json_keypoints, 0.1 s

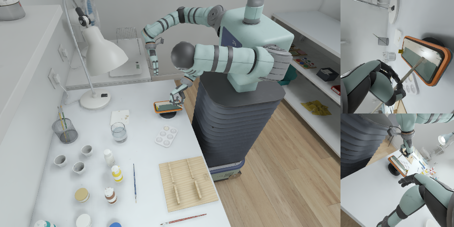R 416 -247 126, 0 0 -100, -1 100 0, 81, tips 13 -16 101, 18 94 102, 3 95 103. L 348 60 98, 1 58 -81, -100 1 0, 0, tips 15 -30 90, 17 -44 91, 5 -38 54. Base. Camera 546 694 756, -17 -66 -73, -98 21 4
{"right": {"points": [415.8, -247.7, 245.9, 416.1, -297.7, 125.7, 415.5, -197.1, 126.0], "thumb": [12.5, -15.8, 100.8], "index": [17.7, 94.0, 101.8], "middle": [3.3, 94.5, 102.9]}, "left": {"points": [347.2, -10.6, 195.2, 338.3, 59.7, 97.8, 358.3, 59.5, 97.9], "thumb": [15.4, -29.9, 90.4], "index": [16.6, -44.3, 91.2], "middle": [5.3, -37.6, 54.1]}, "base": [0.0, 0.0, 0.000]}

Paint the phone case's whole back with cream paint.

{"right": {"points": [415.9, -247.6, 246.0, 416.3, -297.6, 125.9, 415.7, -197.0, 126.1], "thumb": [12.6, -15.8, 100.8], "index": [17.6, 94.8, 101.8], "middle": [3.3, 94.7, 102.9]}, "left": {"points": [319.1, -10.1, 195.7, 309.2, 60.5, 98.6, 329.2, 60.4, 98.6], "thumb": [15.7, -33.2, 89.1], "index": [16.8, -40.7, 88.3], "middle": [5.3, -37.7, 54.1]}}
